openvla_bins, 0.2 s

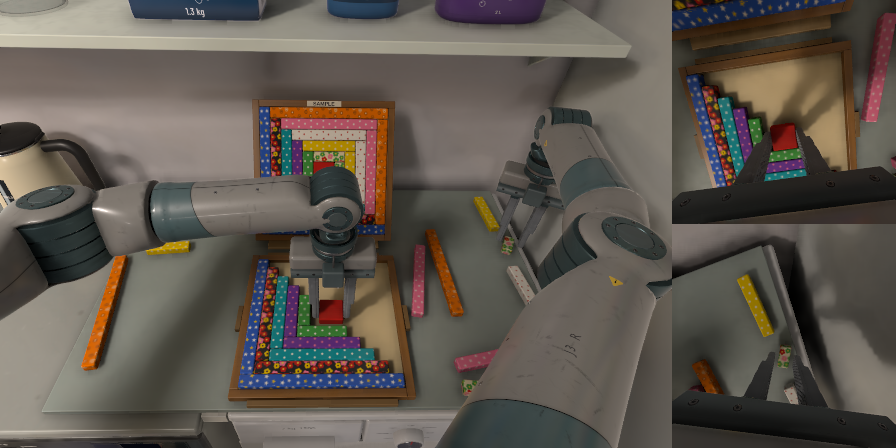R 377 28 839, -2 72 69, 90 32 -30, 33. L -9 153 703, -3 72 70, 100 1 3, 44. Base. Camera 1492, 2 -72 -70

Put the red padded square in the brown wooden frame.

128 132 131 128 128 128 66 129 132 128 128 128 128 75 128 128 128
